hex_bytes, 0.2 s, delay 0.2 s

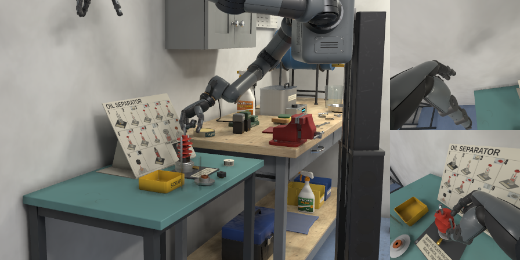R -13 347 1969, 1 80 -61, -98 11 14, 17, tips 17 23 123, 26 69 124, 6 44 74, -13 40 67. L -298 -79 1693, 0 100 -2, 100 0 -2, 96, tips 17 13 122, 29 -106 123, 6 -107 125, -18 -107 121. Base. Camera 502, 0 17 98, 100 0 0

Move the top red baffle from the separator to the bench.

85384D860800800800D02800800800800800800800800800800800800800800800800800800000800800800800800800800800800800800800800800800
